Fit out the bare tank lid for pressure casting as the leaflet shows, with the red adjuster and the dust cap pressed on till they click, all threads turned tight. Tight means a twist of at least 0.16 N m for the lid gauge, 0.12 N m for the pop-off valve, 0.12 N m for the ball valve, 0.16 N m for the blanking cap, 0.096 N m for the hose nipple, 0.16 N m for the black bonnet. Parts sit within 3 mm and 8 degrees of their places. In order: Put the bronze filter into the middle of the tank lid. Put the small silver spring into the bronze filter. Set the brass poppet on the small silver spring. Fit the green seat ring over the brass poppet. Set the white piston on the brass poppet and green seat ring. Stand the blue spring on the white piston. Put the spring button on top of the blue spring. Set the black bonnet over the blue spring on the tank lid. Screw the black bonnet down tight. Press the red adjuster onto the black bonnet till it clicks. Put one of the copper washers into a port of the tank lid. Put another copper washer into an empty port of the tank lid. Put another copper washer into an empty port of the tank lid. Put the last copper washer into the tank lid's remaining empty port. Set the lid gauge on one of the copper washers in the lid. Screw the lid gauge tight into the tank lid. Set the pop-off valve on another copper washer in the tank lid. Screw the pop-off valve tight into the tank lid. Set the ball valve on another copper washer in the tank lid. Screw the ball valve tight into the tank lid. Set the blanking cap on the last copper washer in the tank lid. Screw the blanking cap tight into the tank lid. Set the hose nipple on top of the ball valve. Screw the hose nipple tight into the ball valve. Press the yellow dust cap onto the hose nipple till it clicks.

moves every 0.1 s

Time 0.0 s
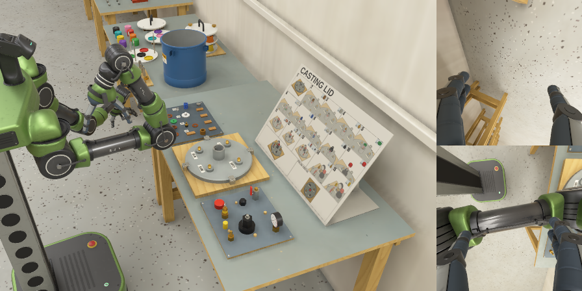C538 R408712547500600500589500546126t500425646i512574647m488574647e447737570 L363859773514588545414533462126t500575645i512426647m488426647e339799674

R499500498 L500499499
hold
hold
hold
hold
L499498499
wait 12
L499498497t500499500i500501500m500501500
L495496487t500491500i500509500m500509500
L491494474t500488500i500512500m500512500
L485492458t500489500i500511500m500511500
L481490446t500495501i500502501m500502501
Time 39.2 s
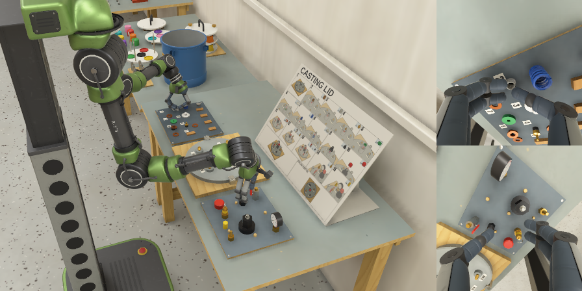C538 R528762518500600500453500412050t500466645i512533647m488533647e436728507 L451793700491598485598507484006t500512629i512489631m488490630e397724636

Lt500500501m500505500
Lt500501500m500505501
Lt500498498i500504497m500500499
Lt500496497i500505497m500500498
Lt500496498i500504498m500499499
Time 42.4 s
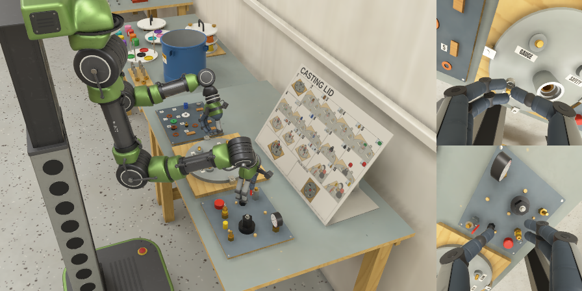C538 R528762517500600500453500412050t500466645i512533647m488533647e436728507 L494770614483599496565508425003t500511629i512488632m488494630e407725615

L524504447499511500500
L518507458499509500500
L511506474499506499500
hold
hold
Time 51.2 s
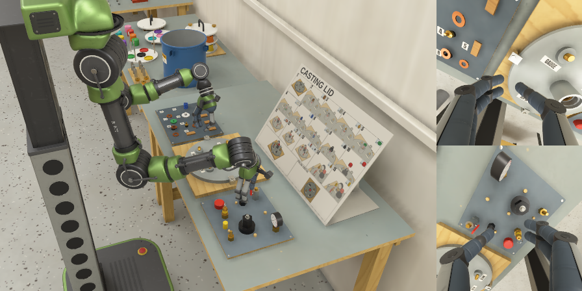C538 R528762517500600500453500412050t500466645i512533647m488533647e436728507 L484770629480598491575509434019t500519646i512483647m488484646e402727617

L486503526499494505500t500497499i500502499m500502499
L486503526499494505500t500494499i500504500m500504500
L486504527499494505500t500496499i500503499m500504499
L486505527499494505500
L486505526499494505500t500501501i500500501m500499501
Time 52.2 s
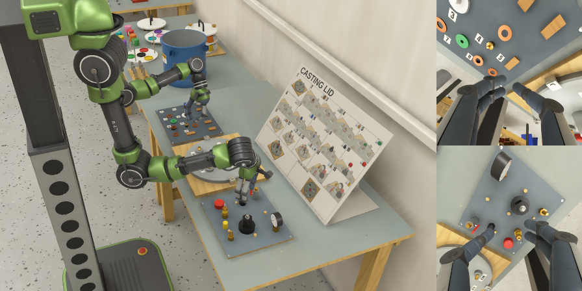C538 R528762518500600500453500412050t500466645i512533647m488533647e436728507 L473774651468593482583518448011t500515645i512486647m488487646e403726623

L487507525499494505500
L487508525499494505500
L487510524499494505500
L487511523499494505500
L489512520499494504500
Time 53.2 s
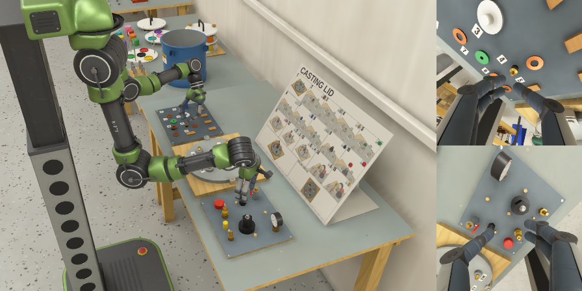C538 R528762518500600500453500412050t500466645i512533647m488533647e436728507 L465783665461588474587527459012t500515645i512486647m488486646e406724630

hold
hold
hold
L499500500
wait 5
L499499499
hold
hold
L499505499
L498511498
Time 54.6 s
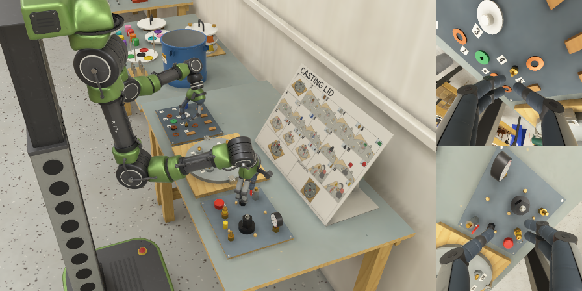C538 R528762518500600500453500412050t500466645i512533647m488533647e436728507 L465783665461588474587527459012t500515645i512486647m488486646e406724630

L498515498
L499514499
L499509500
L499504500
hold
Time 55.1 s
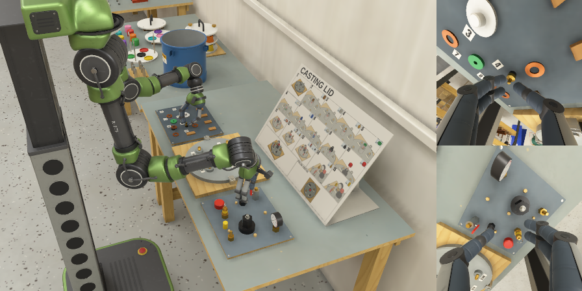C538 R528762518500600500453500412050t500466645i512533647m488533647e436728507 L465788664461588474587527459012t500515645i512486647m488486646e406724630

hold
hold
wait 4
Lt500496500i500506500m500505500
hold
Lt500495500m500505500
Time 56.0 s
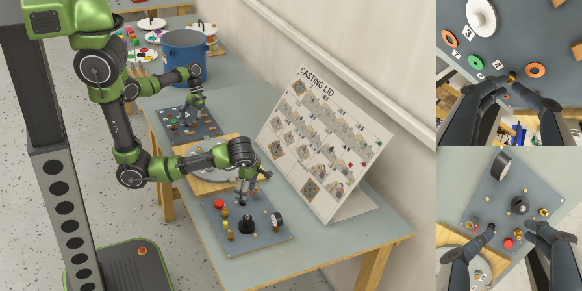C538 R528762518500600500453500412050t500466645i512533647m488533647e436728507 L465788664461588474587527459005t500512645i512490647m488490647e406724630

Lt500495500i500506499m500505500
Lt500495500m500505500
Lt500495500i500501500
Lt500498499i500503499m500501499
Lt500496497i500506497m500502498
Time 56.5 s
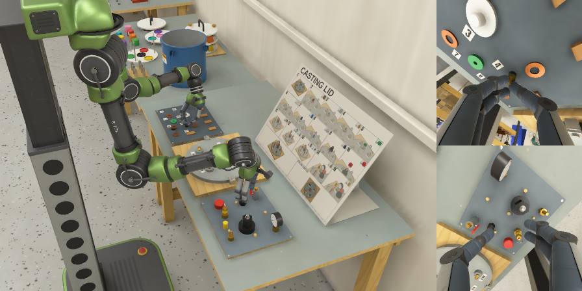C538 R528762518500600500453500412050t500466645i512533647m488533647e436728507 L465788664461588474587527459000t500508646i512492647m488495646e406724630

hold
Lt500495498i500508497m500503499
Li500507498
hold
hold
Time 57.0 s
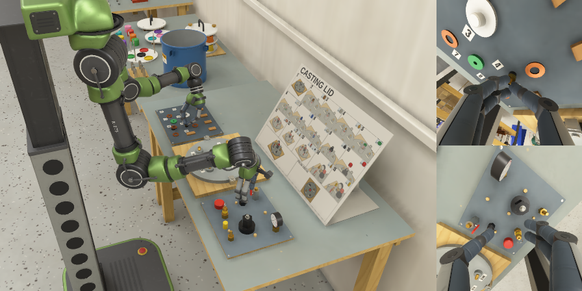C538 R528762518500600500453500412050t500466645i512533647m488533647e436728507 L465788664461588474587527459000t500508645i512493647m488497645e406724630

hold
L500497500
L500494500
L500491500
L499491499
L499490499
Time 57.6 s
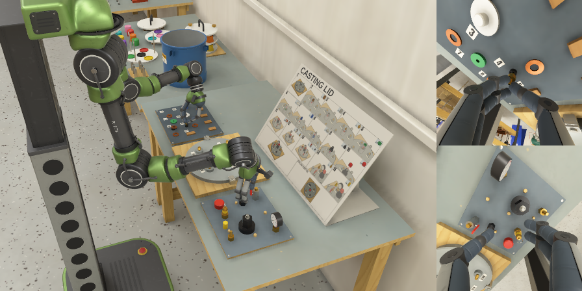C538 R528762518500600500453500412050t500466645i512533647m488533647e436728507 L465786664461588474587527459000t500508645i512493647m488497645e406724630

L499489498500501500500
L502481494500503500500
L507474486500506500500
L514469472500509500500
L521468459500512500500
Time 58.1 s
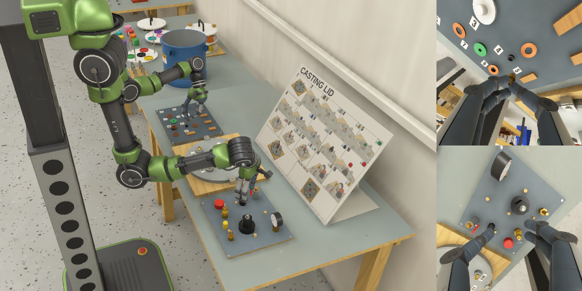C538 R528762518500600500453500412050t500466645i512533647m488533647e436728507 L468777659459588478584527453000t500508645i512493647m488497645e407724629

L527471448500513500500
L529476443499514500500
L530481441499514500500
L530484441499514500500
L531487440499513500500
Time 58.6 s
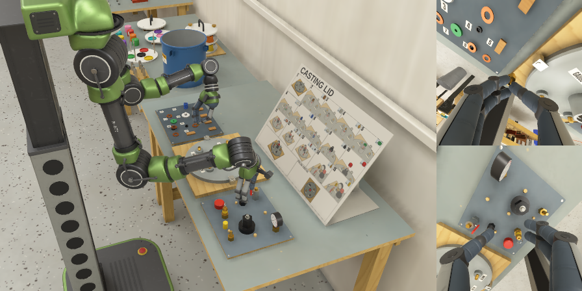C538 R528762518500600500453500412050t500466645i512533647m488533647e436728507 L481768636455588486573527437000t500508645i512493647m488497645e413723623

L531489440499513500500
L531492439499513500500
L531494439500513499500
L531496439500513499500
L530499441500513499500
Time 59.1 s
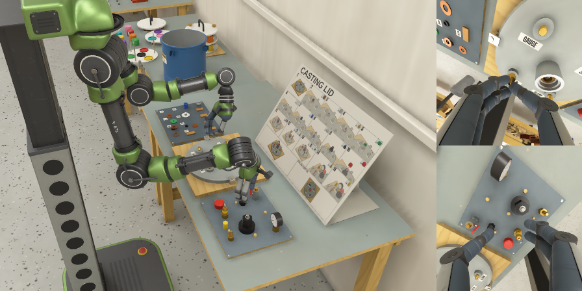C538 R528762517500600500453500412050t500466645i512533647m488533647e436728507 L495765610453588496559527424000t500508645i512493647m488497645e424719617

L526504448499512500500
L520507459499510500500
L512507475
hold
L501501497
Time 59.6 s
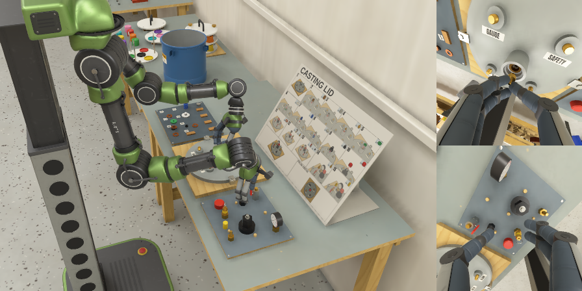C538 R528762517500600500453500412050t500466645i512533647m488533647e436728507 L503768597453588500550527418000t500508645i512493647m488497645e433714611

L499499500
L499499501500500499500
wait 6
L498499501
hold
hold
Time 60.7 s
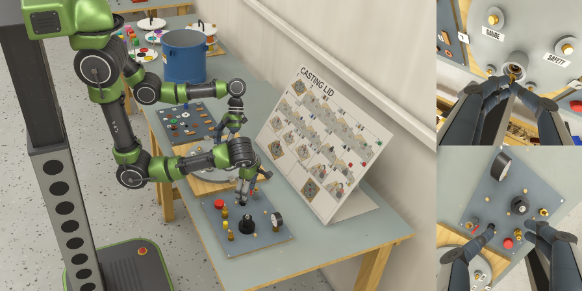C538 R528762517500600500453500412050t500466645i512533647m488533647e436728507 L503768597453588500550527418000t500508645i512493647m488497645e433714611

hold
L498507501499500502500i500508497
L498515501497500503500
L499518501
L499515501
L499509501
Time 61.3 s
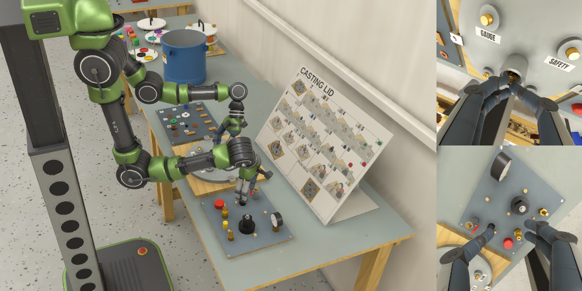C538 R528762517500600500453500412050t500466645i512533647m488533647e436728507 L503773597451587498550526417000t500508645i512493647m488497645e435713612

hold
L498501501500500500500
hold
hold
L499499500
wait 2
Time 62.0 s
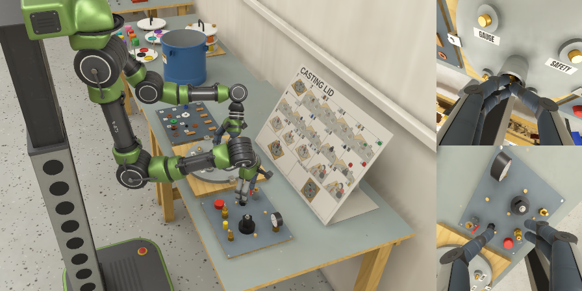C538 R528762517500600500453500412050t500466645i512533647m488533647e436728507 L502774598451587498550526417000t500508645i512493647m488497645e435713612

hold
hold
Lt500497499i500506498
Lt500499500i500502499m500501500
Lt500501500i500499500m500499500
Lt500502500i500498500m500498500
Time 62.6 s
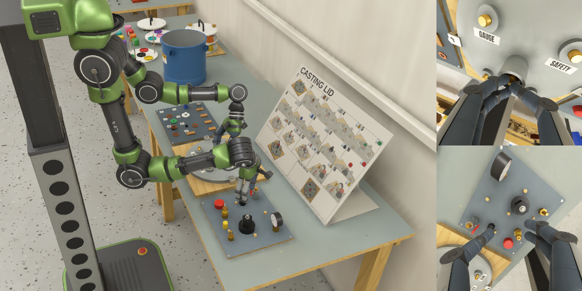C538 R528762517500600500453500412050t500466645i512533647m488533647e436728507 L502774598451587498550526417000t500509645i512491648m488497645e435713612

Lt500504500i500497500m500496500
Lt500505500i500497499m500495500
Lt500505500i500497499
Lt500506501i500496500
Lt500506501m500499500
Lt500507502
Li500496501
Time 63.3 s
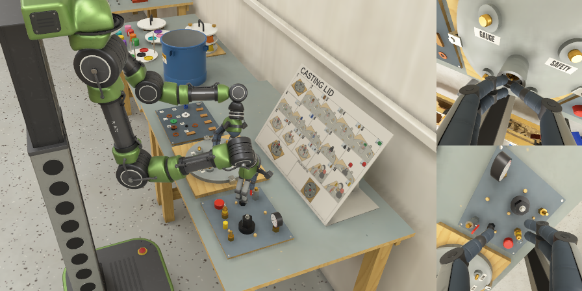C538 R528762517500600500453500412050t500466645i512533647m488533647e436728507 L502774598451587498550526417003t500511644i512489646m488492645e435713612

L499499500t500507502
Lt500508503i500496502
L499496500500500497500t500508503i500495502
L499493500500500494500t500509503
L498491500500500488500
L497491499500500484500i500496501
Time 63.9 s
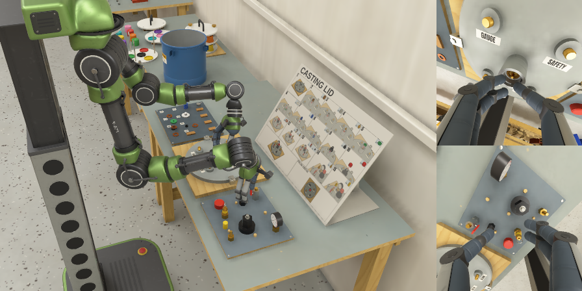C538 R528762517500600500453500412050t500466645i512533647m488533647e436728507 L503772598458591498552522417011t500517646i512485648m488492645e431715612

L496492499501500480500i500501500
L496492500501500478500t500502501i500503499
L496492501501499477500t500496499i500502499m500498500
L496492501501499478500t500494499i500502499m500497501
L496492500501500481500
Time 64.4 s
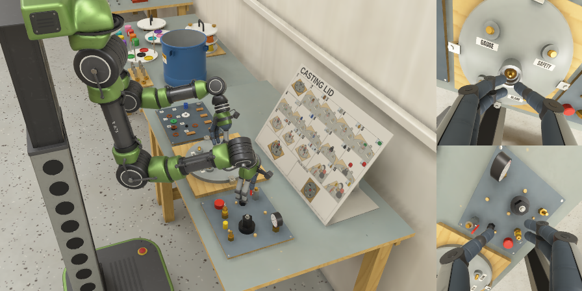C538 R528762517500600500453500412050t500466645i512533647m488533647e436728507 L502769598488599500557506418010t500516646i512487647m488490646e415723611

L497493500500500484500m500498501
L498496500500500490500
Lt500499500
L499499500500500498500
hold
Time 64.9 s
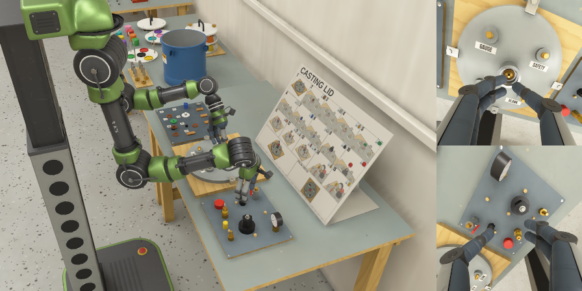C538 R528762517500600500453500412050t500466645i512533647m488533647e436728507 L502767598500600500557500418008t500513646i512487647m488489646e407726611

L499499500
hold
Lt500503501i500497501m500496502
Lt500518504i500483504m500481505
Lt500540505i500460505m500459505
Lt500551500i500450500m500447500
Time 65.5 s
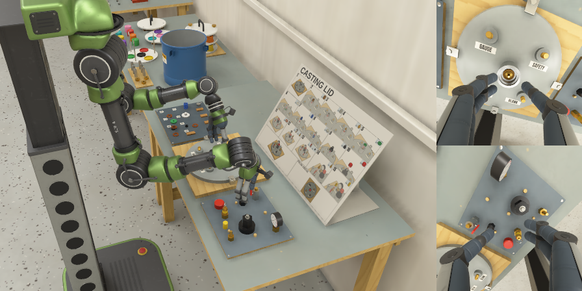C538 R528762517500600500453500412050t500466645i512533647m488533647e436728507 L502767598500600500557500418059t500539651i512463652m488463652e407726611

Lt500545495i500454495m500454495
Li500472494
Lm500488496
hold
hold
L494500507500498500500t500491500i500508500m500508500
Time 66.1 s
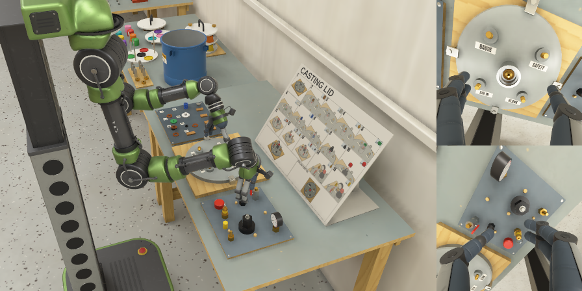C538 R528762517500600500453500412050t500466645i512533647m488533647e436728507 L502767598500600500557500418126t500575645i512427647m488427647e407726611

L489501515500496500500t500488500i500512500m500512500
L482503525500493500500t500488500i500511500m500511500
L477504533500492499500t500489499i500510499m500510499
L474504538500490499500t500489500i500511500m500511500
L472504540500489499500t500488500i500511500m500511500
